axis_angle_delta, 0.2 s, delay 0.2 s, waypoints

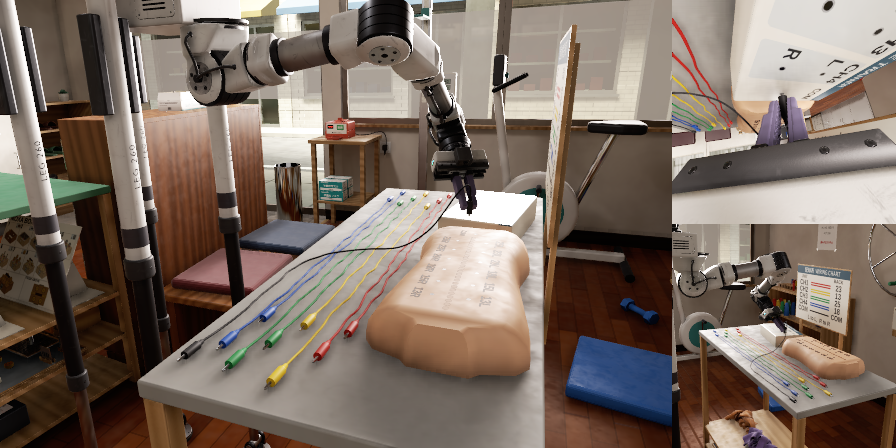R 724 148 866, 33 -63 -70, 89 45 1, 10. Base. Camera 847 -860 1130, -37 88 -30, 92 38 -3

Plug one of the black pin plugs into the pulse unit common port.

position: 0.0 0.0 -1.2; rotation: 0.51 0.86 -0.06 0.7; gripper: 0.0
base: -0.1 0.0 0.0
